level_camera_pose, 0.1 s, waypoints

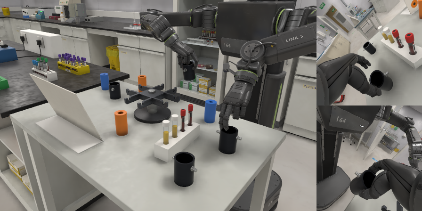R 124 282 1028, 17 97 14, 84 -7 -53, 46, tips 13 9 105, 20 68 105, 5 68 105, -8 35 47, -18 35 43. L 206 341 641, 0 100 0, 61 0 79, 65, tips 13 0 105, 20 -78 105, 5 -78 105, -8 -34 56, -18 -33 50. Base. Camera 1241, -1 41 91, 100 1 0
R531570507517597514584493447046t500500500i500500500m500500500r500500500l500500500 L551585410500600500561500579065t500500500i500500500m500500500r500500500l500500500 B500500500

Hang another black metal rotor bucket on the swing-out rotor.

R498563494508600501578494438032t500511499i500493499m500494499r500499500l501499501 Li500501500r501500500l501500500
